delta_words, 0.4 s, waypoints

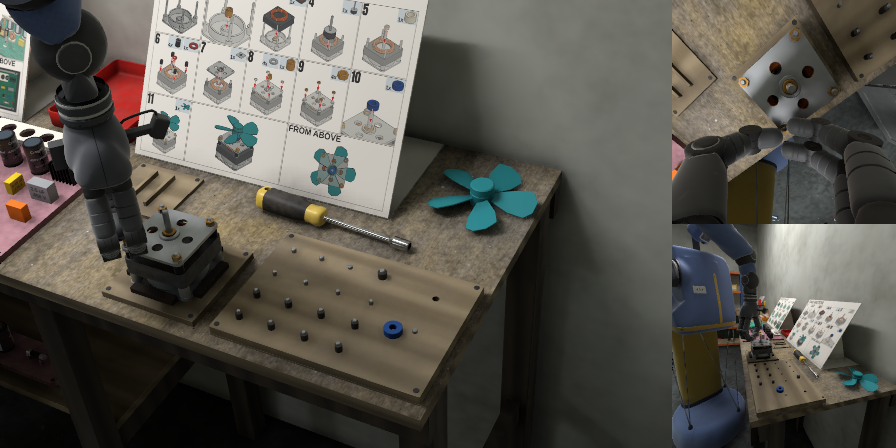R -311 704 888, -1 100 -1, 34 0 -94, 0, tips 0 -13 159, 15 12 160, -15 8 158. Camera 766, -5 62 79, 100 7 0

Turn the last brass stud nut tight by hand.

R right 1 away 5 cw 44 close 1t500508496i500492497m500497499
